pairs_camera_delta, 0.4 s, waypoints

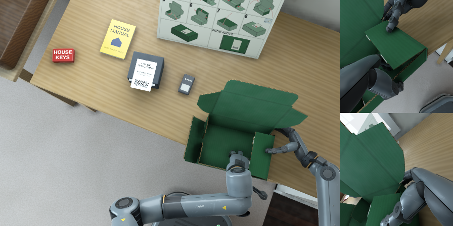R 363 87 1053, -96 -10 26, 22 -85 48, 96, tips 18 -9 122, 29 107 123, 6 107 124, -18 107 121. L 241 222 1064, -8 50 86, -36 79 -49, 50, tips 25 -43 120, 29 -106 123, 6 -113 123, -18 -107 121. Base. Camera 1888, 0 -16 -99

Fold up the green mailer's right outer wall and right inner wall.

R: position x=+7 y=+4 z=-8 rotation rx=-4.1 ry=-10.3 rz=-9.0 thumb thumb_x=-4 thumb_y=+1 thumb_z=+0 index index_x=+0 index_y=-2 index_z=+1 middle middle_x=+0 middle_y=-1 middle_z=+1 ring ring_x=+0 ring_y=+1 ring_z=+0 | L: position x=-2 y=+4 z=+9 rotation rx=-2.6 ry=-0.7 rz=+0.2 grip=-3 thumb thumb_x=+1 thumb_y=-4 thumb_z=-2 index index_x=+0 index_y=+0 index_z=+0 middle middle_x=+0 middle_y=-2 middle_z=+0 ring ring_x=+0 ring_y=+0 ring_z=+0 | base forward=+0 left=+0 turn_left=+0.0
